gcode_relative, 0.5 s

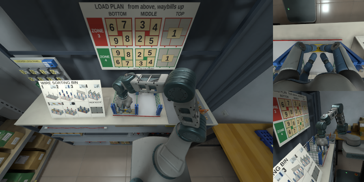R 359 256 943, 0 0 -100, 72 70 0, 23, tips 0 -21 157, 20 0 157, 0 21 157, -21 0 157. Base. Camera 18 165 1552, 65 1 -76, 2 -100 0

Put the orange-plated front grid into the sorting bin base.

G91 G1 X1.0 Y-53.5 Z80.1 A0.0 B0.0 C0.0 S22.3
